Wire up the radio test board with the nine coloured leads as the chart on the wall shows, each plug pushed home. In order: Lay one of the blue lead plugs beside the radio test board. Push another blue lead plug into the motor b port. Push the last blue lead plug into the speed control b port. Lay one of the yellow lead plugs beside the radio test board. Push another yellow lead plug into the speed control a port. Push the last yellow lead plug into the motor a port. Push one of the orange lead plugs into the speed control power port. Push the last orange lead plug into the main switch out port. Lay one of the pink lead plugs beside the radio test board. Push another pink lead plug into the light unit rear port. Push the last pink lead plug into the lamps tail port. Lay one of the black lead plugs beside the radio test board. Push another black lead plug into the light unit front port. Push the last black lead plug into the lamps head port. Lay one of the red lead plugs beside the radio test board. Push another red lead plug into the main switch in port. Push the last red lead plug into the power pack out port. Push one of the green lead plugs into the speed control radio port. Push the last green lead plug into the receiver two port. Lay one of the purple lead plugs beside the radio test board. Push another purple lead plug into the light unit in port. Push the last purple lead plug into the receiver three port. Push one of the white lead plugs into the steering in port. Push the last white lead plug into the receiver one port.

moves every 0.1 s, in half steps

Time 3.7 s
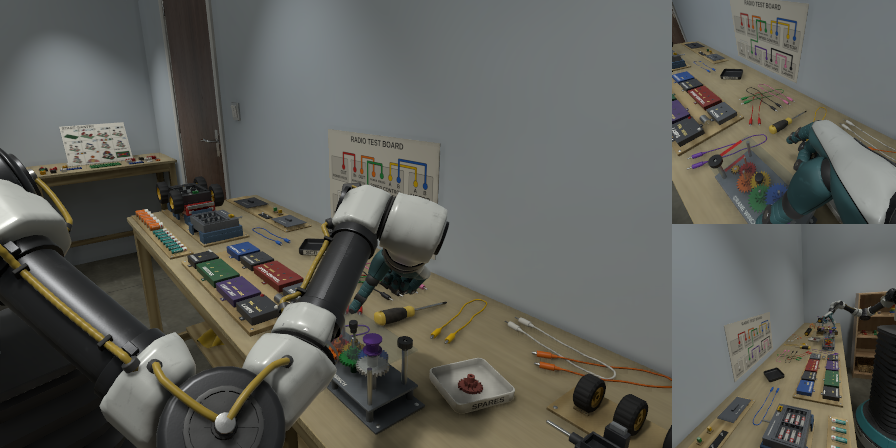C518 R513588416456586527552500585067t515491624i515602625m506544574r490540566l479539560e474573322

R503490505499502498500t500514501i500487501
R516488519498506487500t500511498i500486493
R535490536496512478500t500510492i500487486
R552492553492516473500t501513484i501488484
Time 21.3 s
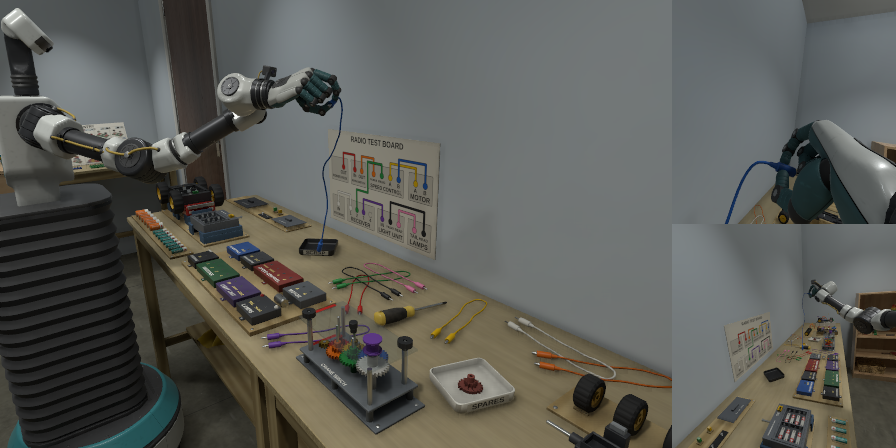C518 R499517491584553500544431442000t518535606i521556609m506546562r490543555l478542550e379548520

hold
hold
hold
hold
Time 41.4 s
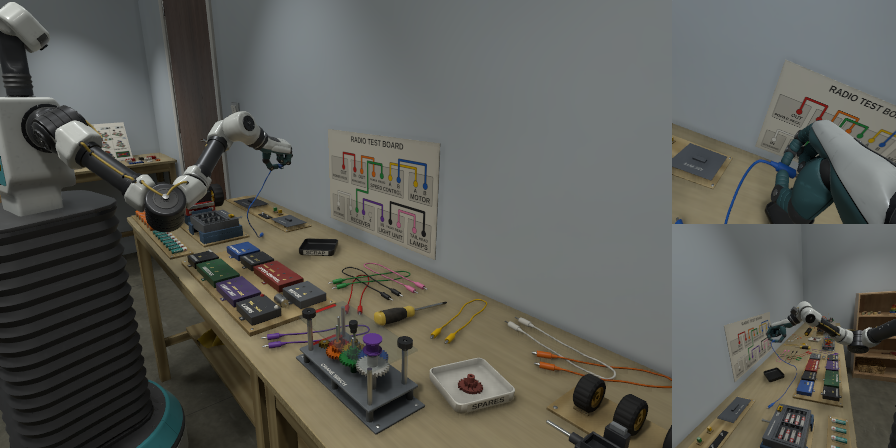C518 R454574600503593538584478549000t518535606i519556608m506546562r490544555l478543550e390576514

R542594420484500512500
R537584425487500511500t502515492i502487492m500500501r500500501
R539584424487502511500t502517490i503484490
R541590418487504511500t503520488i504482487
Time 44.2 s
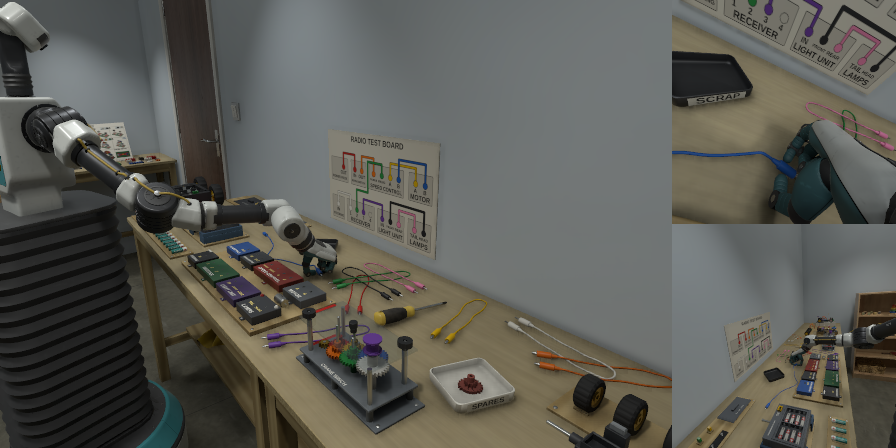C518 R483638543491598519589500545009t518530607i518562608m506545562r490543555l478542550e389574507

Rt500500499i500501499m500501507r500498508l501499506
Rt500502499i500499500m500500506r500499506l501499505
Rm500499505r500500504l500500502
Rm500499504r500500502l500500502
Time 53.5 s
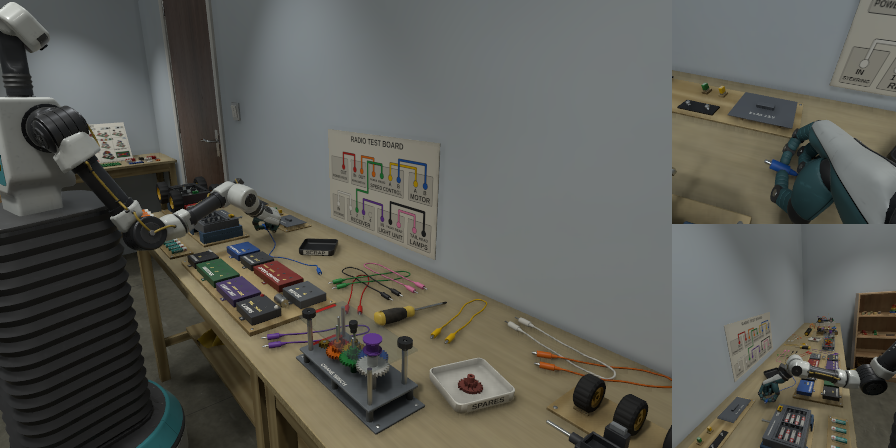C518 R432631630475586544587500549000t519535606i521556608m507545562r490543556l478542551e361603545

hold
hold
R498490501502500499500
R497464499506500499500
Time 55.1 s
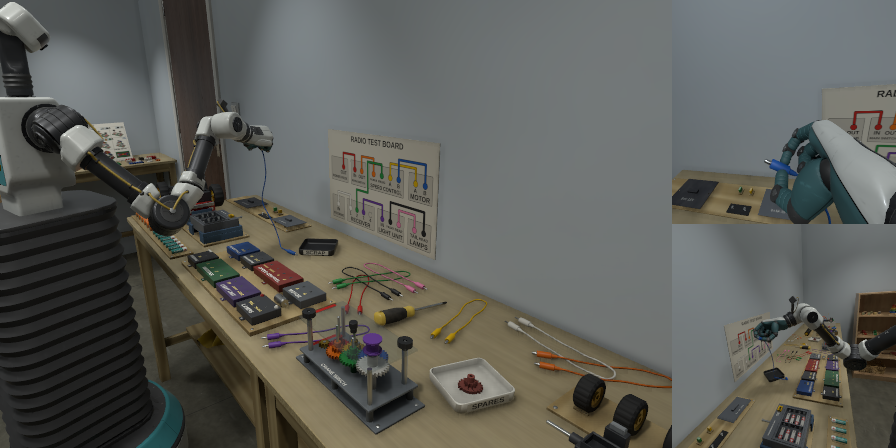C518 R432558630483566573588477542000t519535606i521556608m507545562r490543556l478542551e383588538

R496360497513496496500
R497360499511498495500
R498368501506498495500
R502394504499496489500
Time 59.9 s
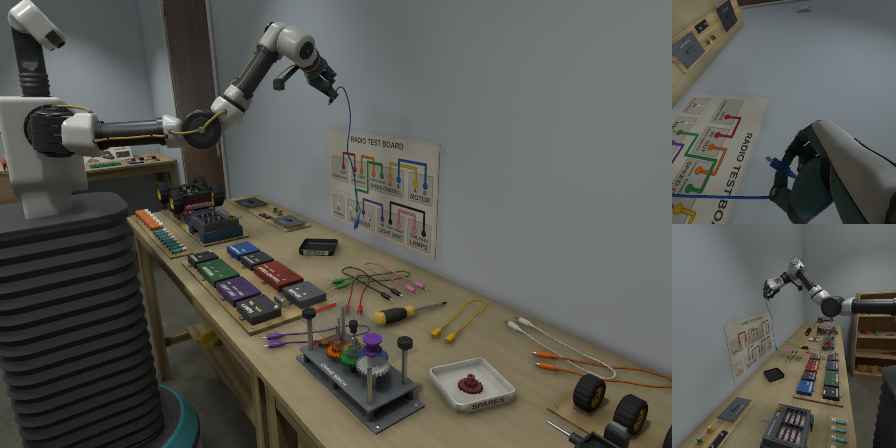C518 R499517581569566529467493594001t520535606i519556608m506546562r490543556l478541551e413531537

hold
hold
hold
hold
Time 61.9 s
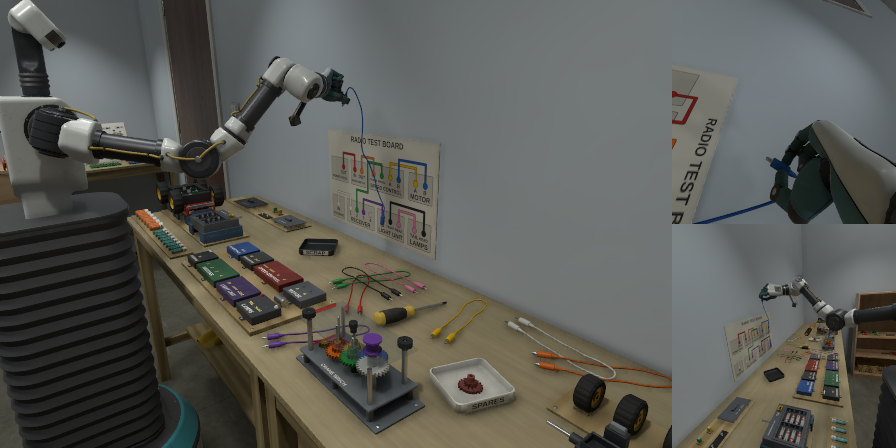C518 R507517586582533547463467587000t520536606i519556608m506546562r490543556l478541551e412549528

Rt502521486i505480484
Rt502523484i505478482
hold
Rt502523485
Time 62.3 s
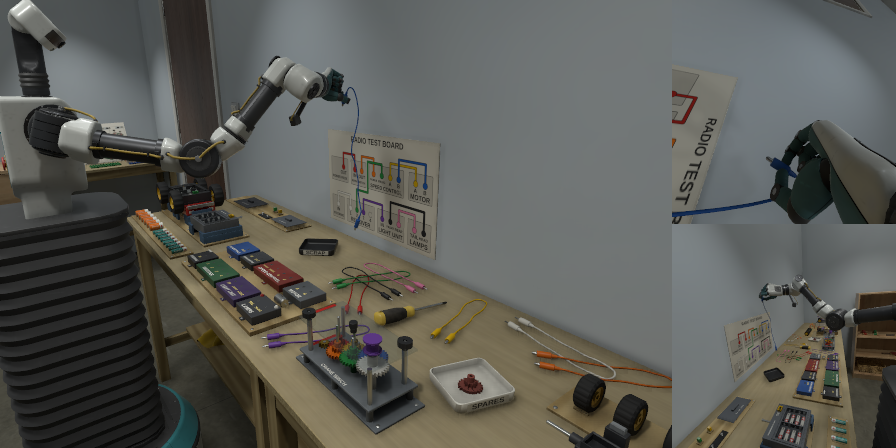C518 R507517586582533547463467587000t520536606i519556608m506546562r490543556l478541551e412548528

hold
hold
hold
R494526496490500507500
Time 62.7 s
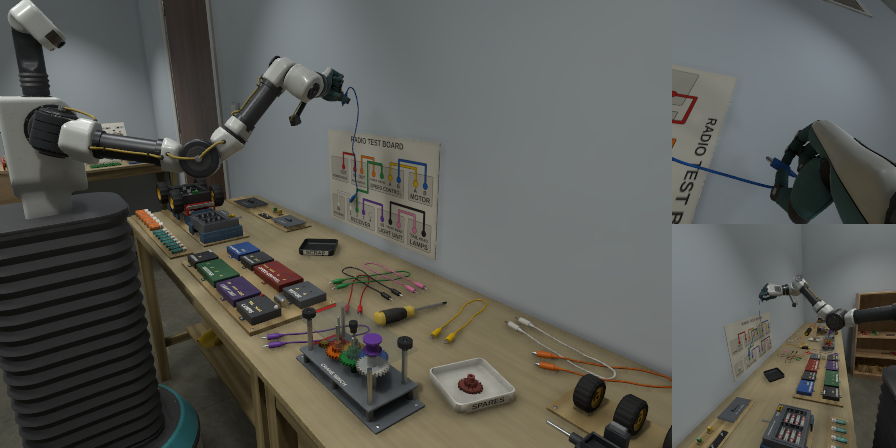C518 R507517586582533547463467587000t520536606i519556608m506546562r490543556l478541551e412548528

R493558490479500512500
R495592485469502519500
R496606482467504523500t502521486i505479484
R494618474465512528500t501517489i504482487r499501499l500501499
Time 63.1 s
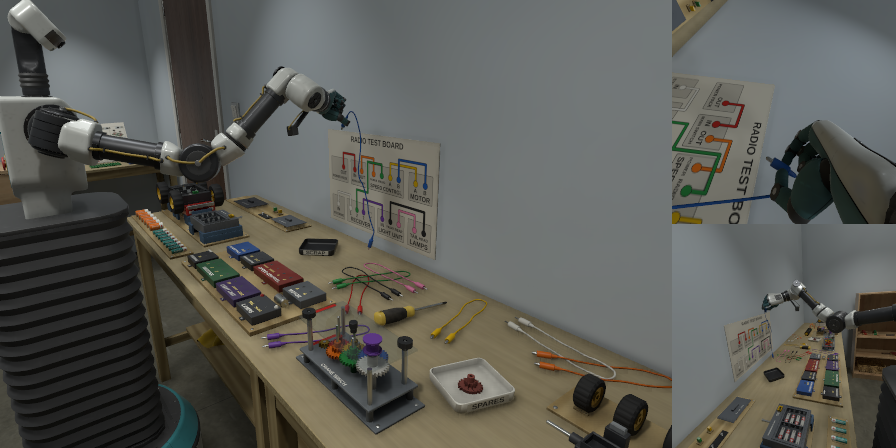C518 R507537582577553537469481593000t520536606i519556608m506546562r490543556l478542551e412551529

R492618464466522532500t500513493i503486491m500500499r499501498
R491616453471536532500i503486490r500500499
R490614447475548527500t500516490i504483488l501500500
R491610440481556520500t501519488i504481486m500500501
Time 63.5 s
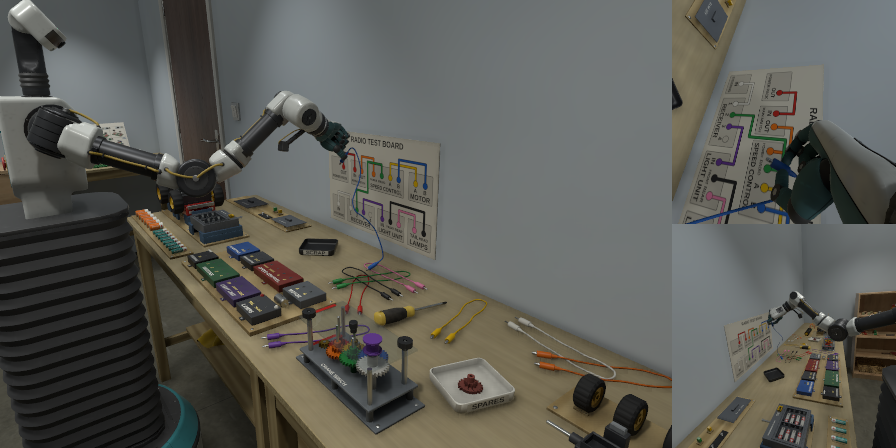C518 R506562571569572506497495600000t519536606i519556608m507546561r490543555l478542550e408561529

R489608435485560514500t502521487i505480484
R489596436492558506500t502523485i505478482r500500501
R489590436496554500500
R489590430497552493500
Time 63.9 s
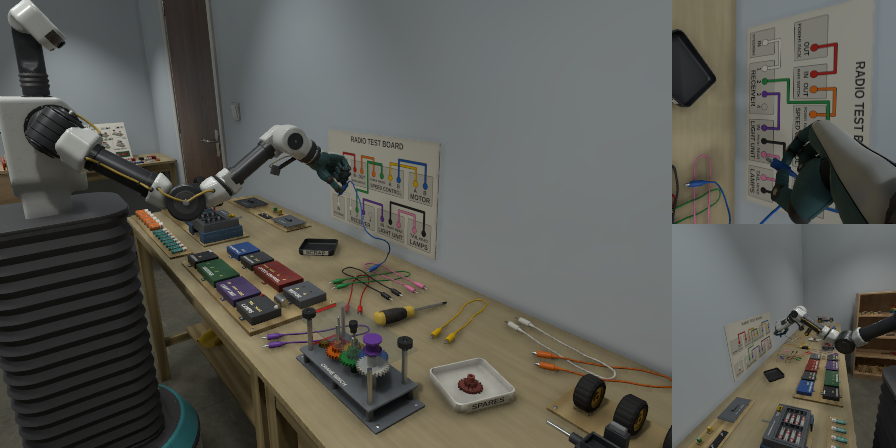C518 R504582557562574476535501594000t519536606i519556608m506546562r490543556l478542550e400576527

R484594419497550488500
R477592411499544485500
R476584403500538482500
R470570397501528484500
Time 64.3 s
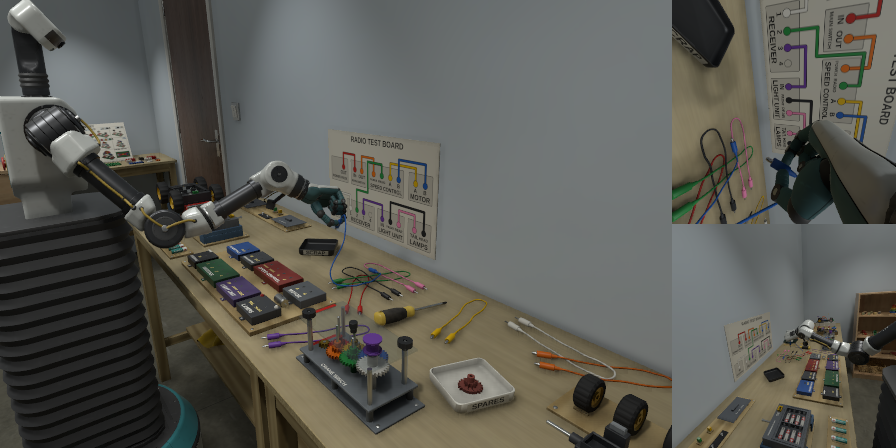C518 R501599540560569459559497581000t519536606i519556608m506546562r490543556l478542550e388591516

R466556392502518486500
R463538396500510491500t501519488i504480485r500500499
R461526401t501515492i504484489m500500499r500501498l500500499
R461522401500498500500t500511494i502487492
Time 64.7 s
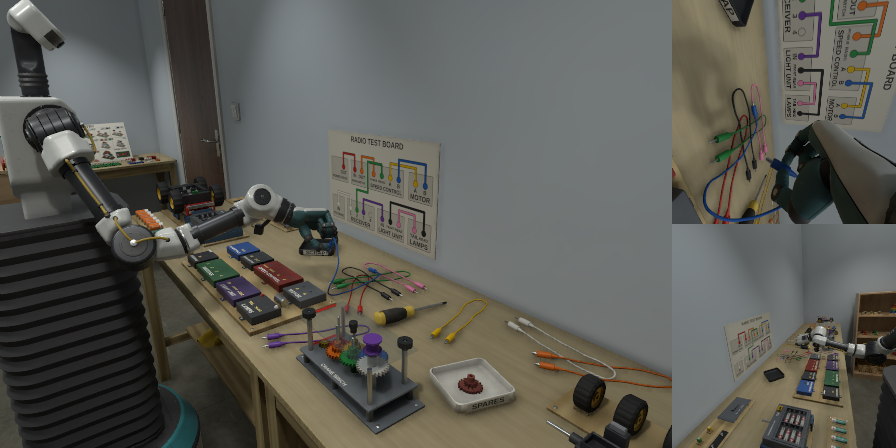C518 R493609517561565455565492576000t519536606i519556608m506546562r490544555l478542550e379594493

R459528396498494501500t500510495i503489493
R463532409499494503500r499499501l500500501
R470532432m500500501
R479534452501498502500
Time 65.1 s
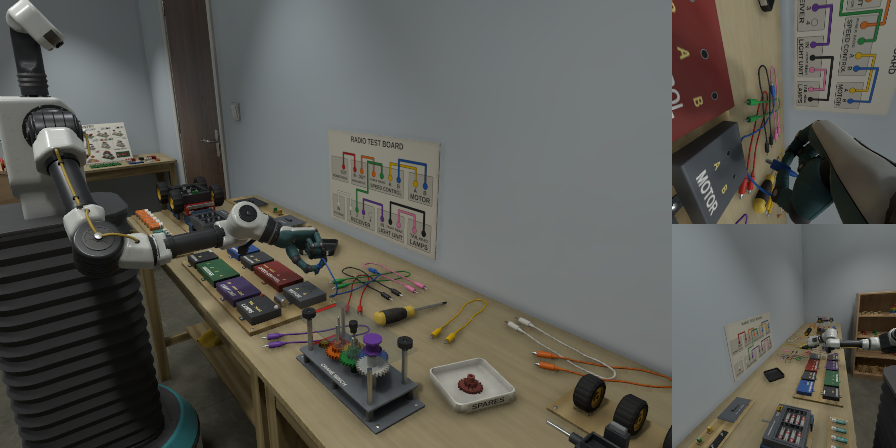C518 R487615501561566457563493578001t518535606i519556608m507546562r490543555l477542550e372585469

R485532465
R490522478
hold
hold
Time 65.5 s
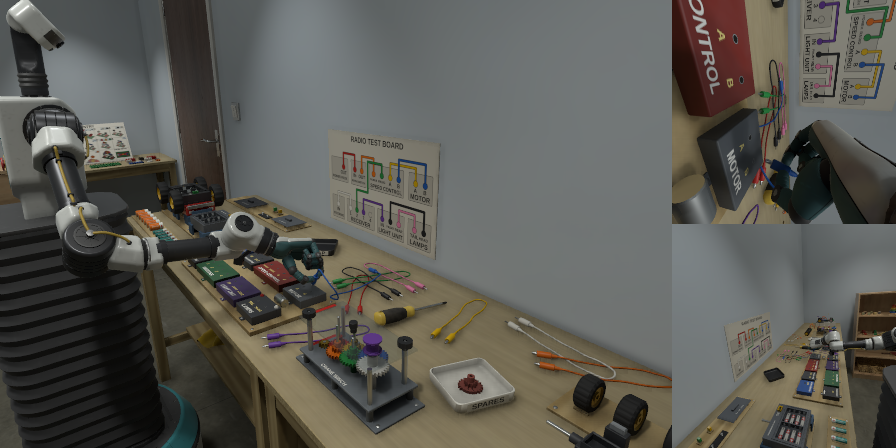C518 R485620496561566457562493578001t518535606i519556608m506546562r489543556l477542550e369583465

hold
hold
hold
hold
R501498502
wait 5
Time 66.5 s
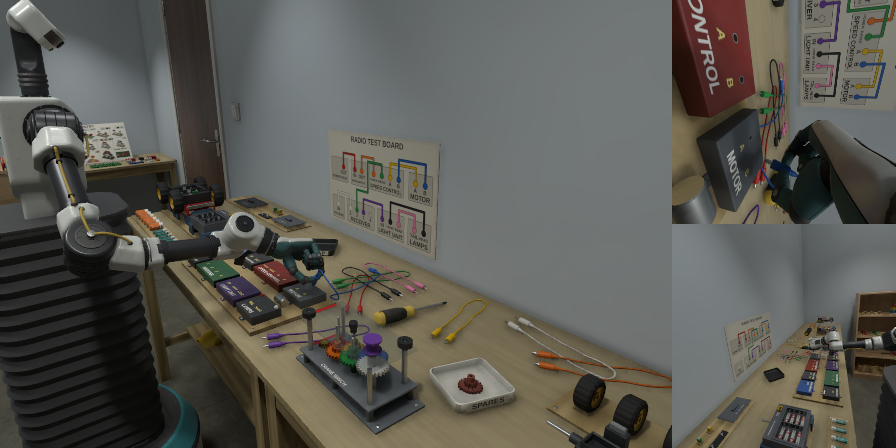C518 R486620496561566457562493578001t518535606i519556608m506546562r489543556l477542550e369583465

R495506498491500491500
R492516497485500483500
R491522500488500484500t501512494i503487492m500499500
R496512502t501510494i503489492
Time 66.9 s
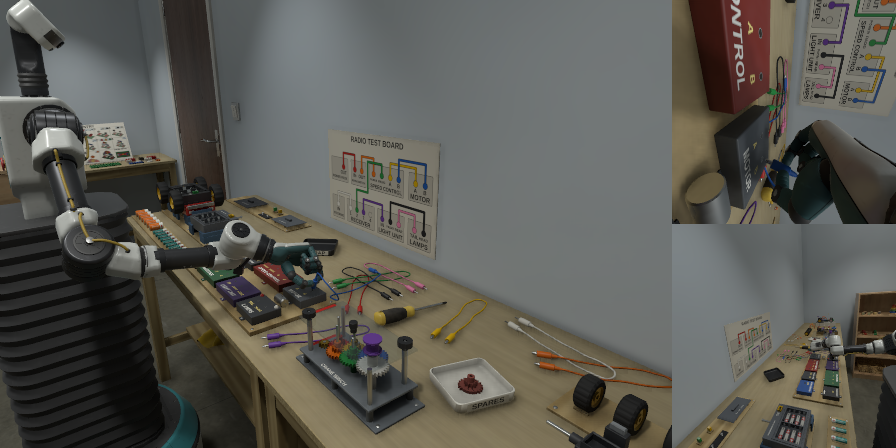C518 R485623496566558453562493578000t518535606i519556608m506545562r489543556l477542550e366587468

R498504501
hold
hold
Rt501513493i503487491
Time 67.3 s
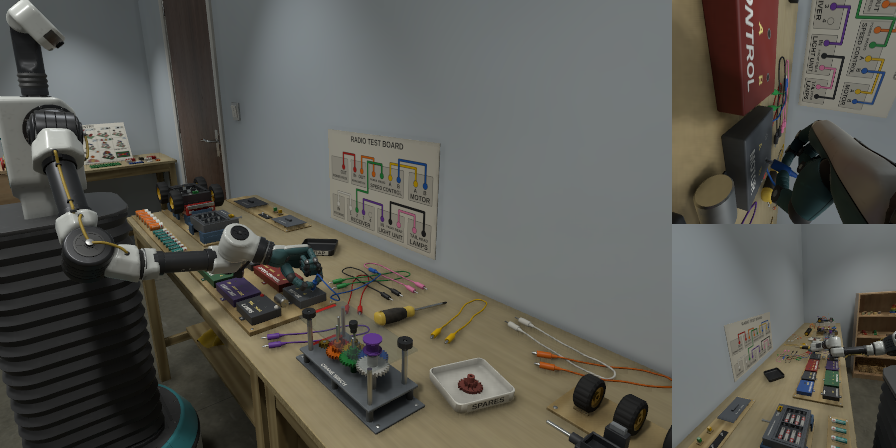C518 R485623496567557453562493578000t518535605i519556607m507545562r489543556l477542550e366588468

Rt501516492i503485490
Rt502518490i504483488
Rt502520488i504481485
Rt502516492i503484489
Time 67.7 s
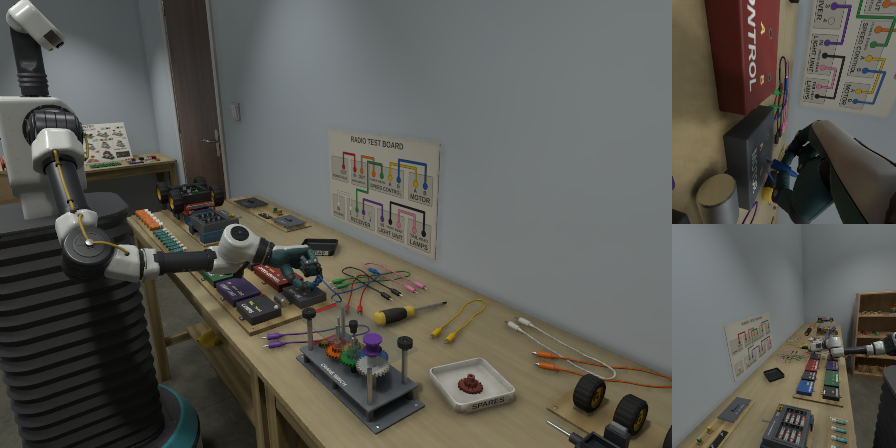C518 R485623495567557453562493578000t518535606i519556607m507545562r489543556l477542550e366588468

Rt501512494i502488492m500501499r500501499
Rt501510495i502489493
R501496502
R502496499m500500501r500499500
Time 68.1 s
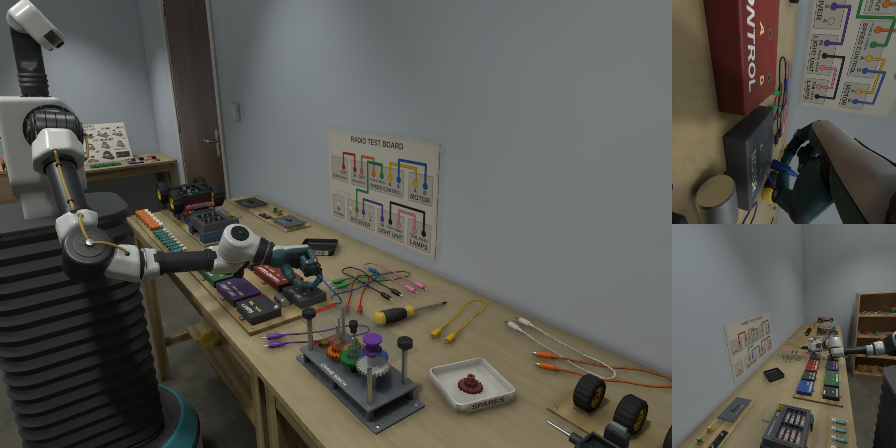C518 R485623496567557453562493578001t518535606i520556608m506546561r489544555l477542550e366588468

hold
R500496500
R496498502
R493498503
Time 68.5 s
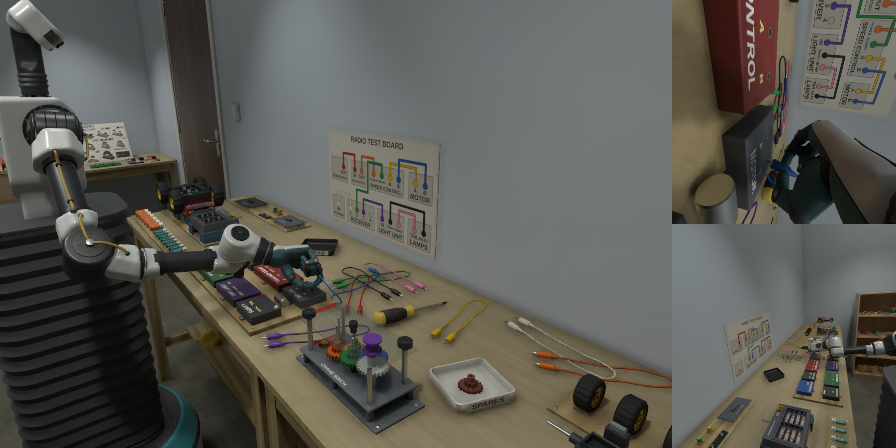C518 R485623495567557453562493578001t518535606i519556608m506546562r490543555l477542550e366588468

R491498504
R488498503
R489498505t501513494i502487492
R490498507501500502500t502515492i503485490
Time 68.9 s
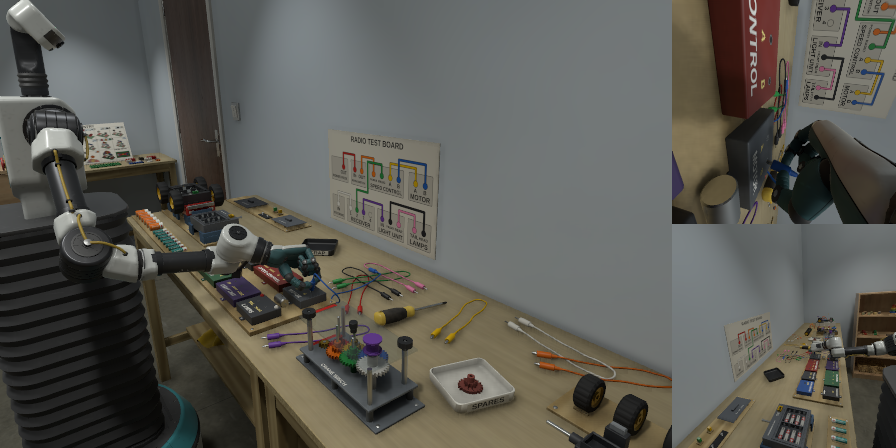C518 R484623496567557453561493579001t518535606i519556608m506546562r490543555l477542550e365588467

R490498507t502518490i503483487
R490498507t503520488i504481485
R493498508t504522486i505479483
R494498505501500502500t504523484i505477481
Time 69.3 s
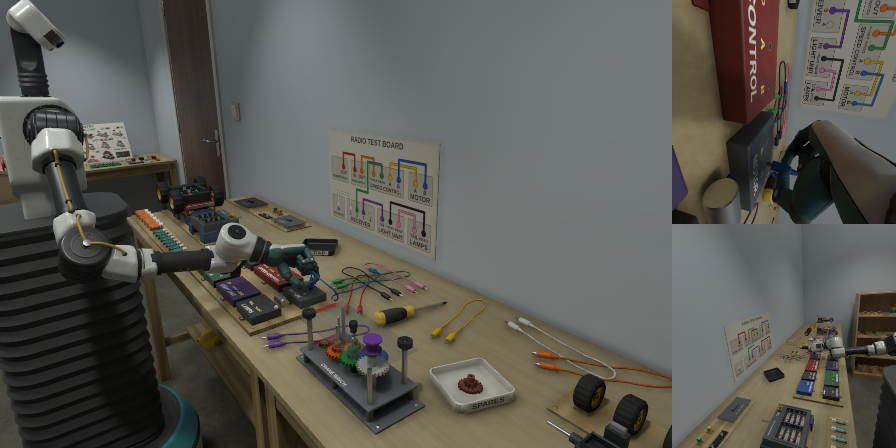C518 R483623497567558453562493578001t517535606i519556608m506546562r490543555l477542550e365588467

R494498505
hold
hold
hold
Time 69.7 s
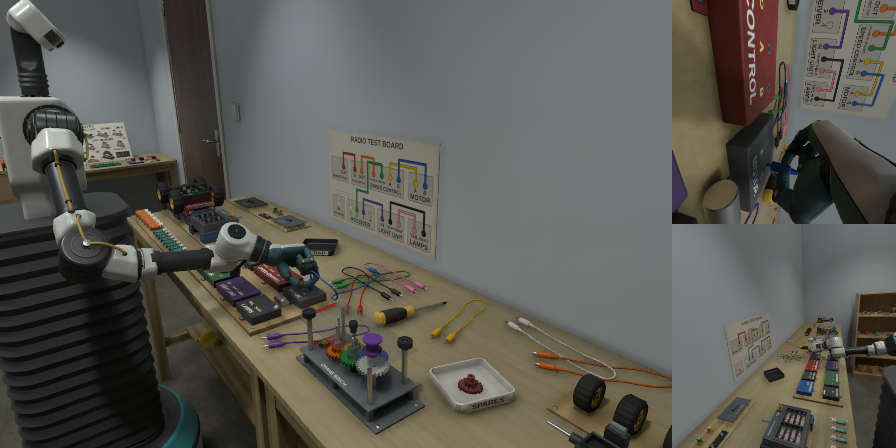C518 R482623497566558453562493578001t517535606i519556609m506546562r490543555l477542550e365588467

hold
hold
hold
hold
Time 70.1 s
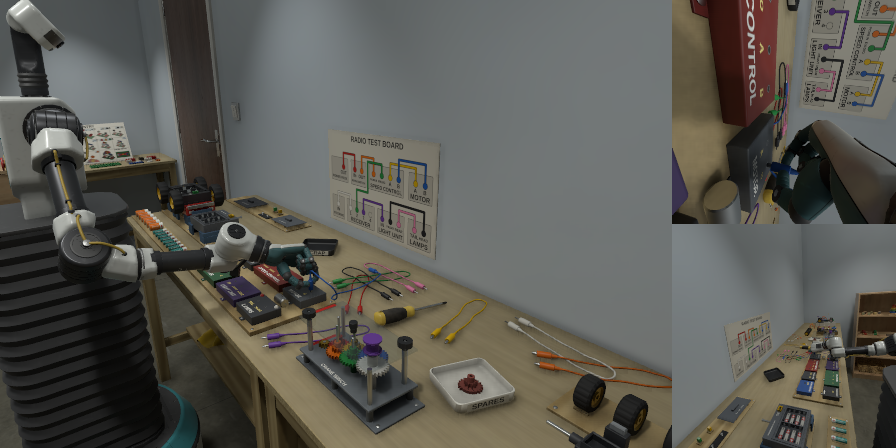C518 R482623497566558453562493578001t517535606i519556609m506546562r490543555l477542550e365588467

hold
R496502502496500497500
R496504502495500494500
hold
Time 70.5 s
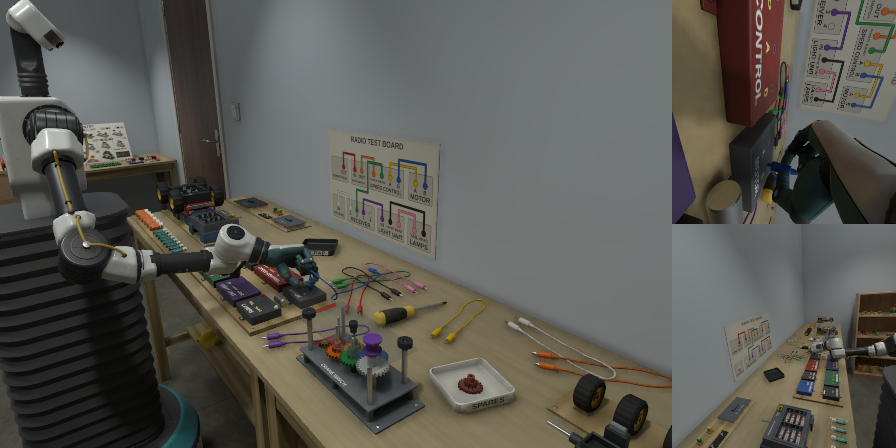C518 R482624497568555452561493579001t517535606i519556608m506546562r490543555l477542550e364589468

R496504502
hold
R496502502500500500500
hold
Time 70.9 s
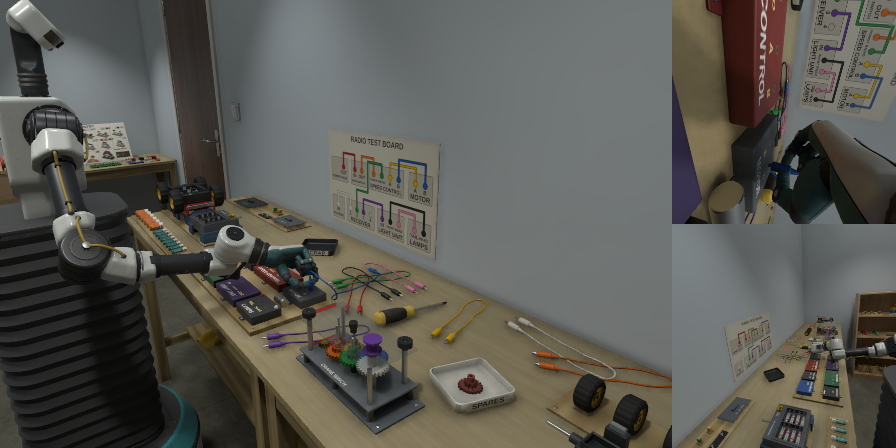C518 R482624497568555452561493579001t517535606i519556608m506546562r490543555l477542550e364589468

hold
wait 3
R498502501
R498506501
R497512499
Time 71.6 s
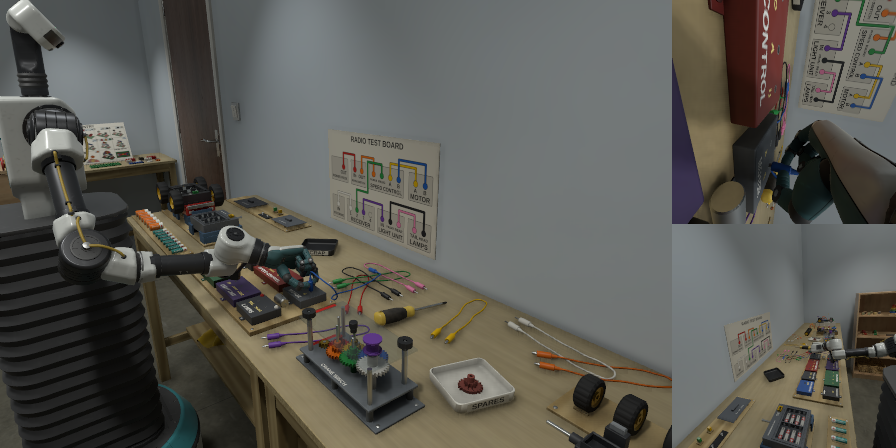C518 R482624497568555452561493579001t517535606i519556608m506546562r490543555l477542550e364589468

R496518497
hold
hold
hold
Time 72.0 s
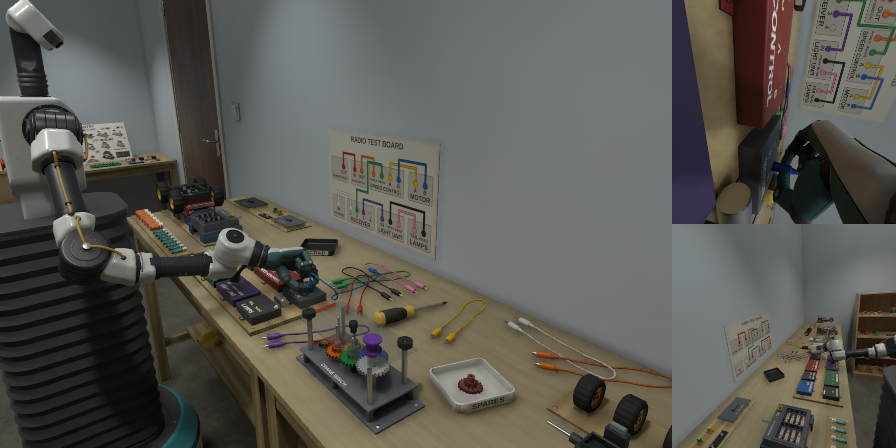C518 R482625497569555452561493579000t517536606i519557608m506546562r490543555l477542550e363590469

R497506499
R498502501
R498496501
R496492502
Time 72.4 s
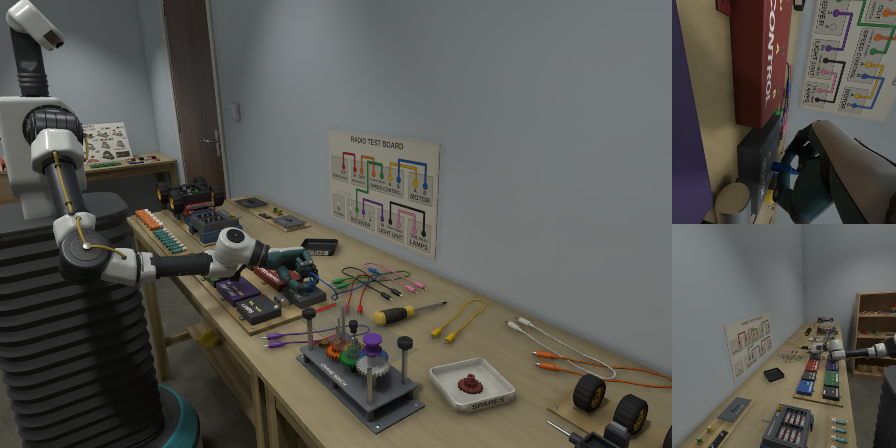C518 R482625497568555452561493579000t517536606i519557609m506546562r490543555l477542550e364590469

hold
hold
R496498502
R496502502
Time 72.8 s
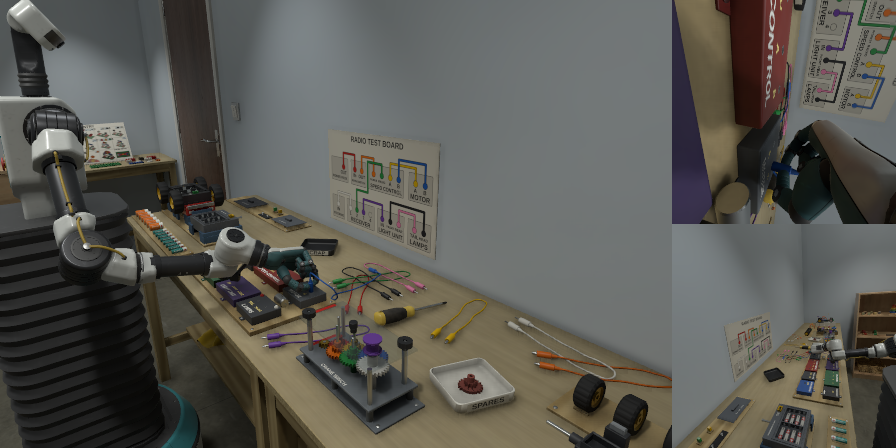C518 R482625497568555452561493579000t517536606i519557609m506546562r490543555l477542550e363590469

Rt505522486i505478482
Ri505478481
Rt505523484i506477480
R498502501
hold
Rt503513493i503487491
R498500501t500500501i500499500
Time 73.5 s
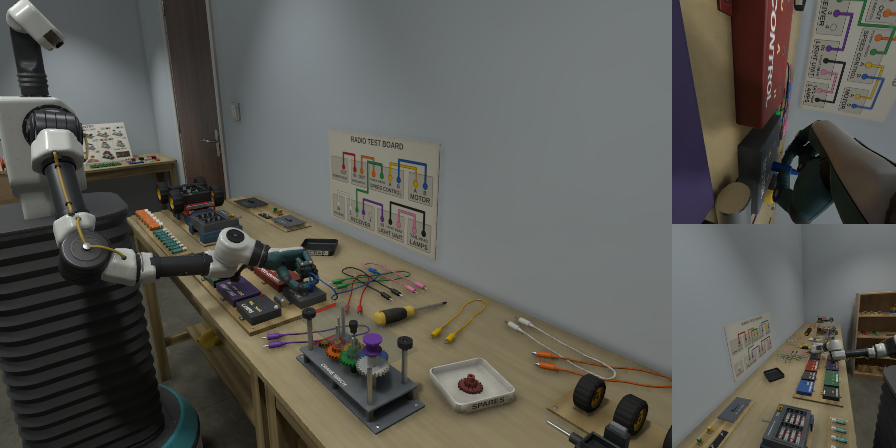C518 R482625497568555452561493579000t517536606i518557608m506546562r490543555l477542550e363590469

R498498501t500498500i500502500
Rt500495501i499504500
Rt500494501i499507499m500499503r500499502l501499502
R498498501t500496500i499507499m500498507r500498506l500499502
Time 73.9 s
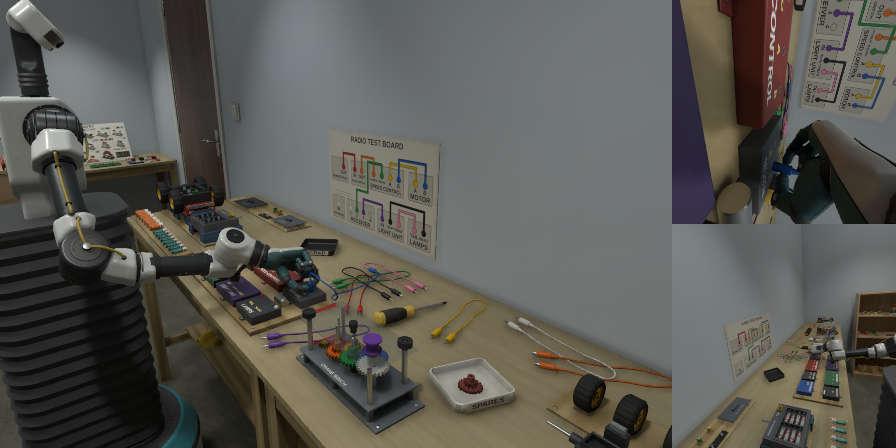C518 R482625497568555452561493579007t517531607i518561608m506545563r490542556l478542551e363590469

Rt501499499i500503499m500498507r500499504l501499504
R495494504t501501499m500499507r501497504l501498506
R484480512i500499500m500500505r500499505l501499503
R473462522l500500502
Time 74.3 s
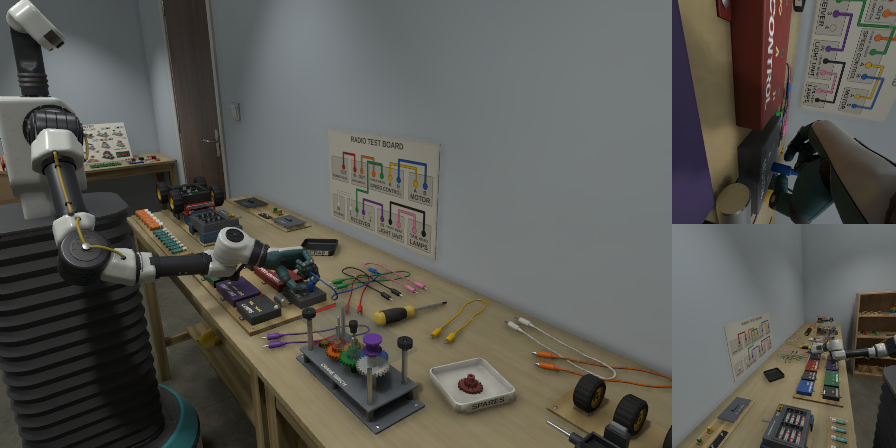C518 R481624498568555452561493579009t517530606i518564607m506543572r490539562l478540556e363589468

R476434529499502498500r500501503l500500502
R490414529501502497500i500499500
R506400526501502497500m500500501r500500501
R517398525502504499500r500500501l501500501
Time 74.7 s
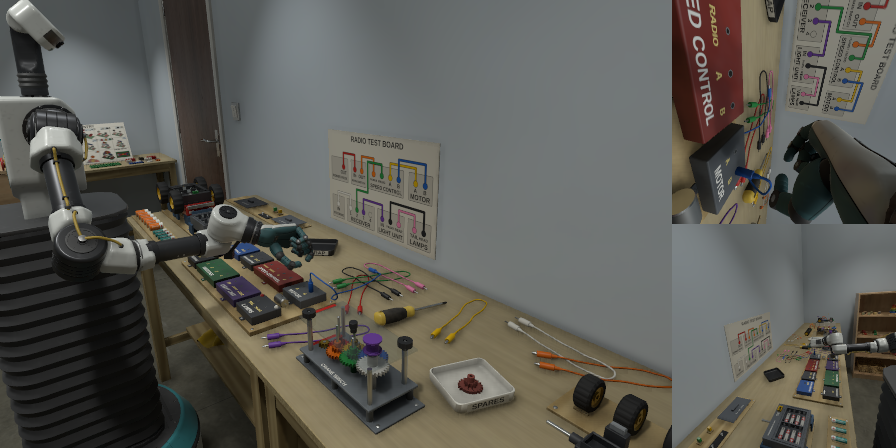C518 R479609503569554452562492578008t518531606i518564608m507543574r490540565l478540558e366584463

R523400540510510506500
R525408557519518513500l500499501
R523424576532524520500l500499501
R520442588540528528500
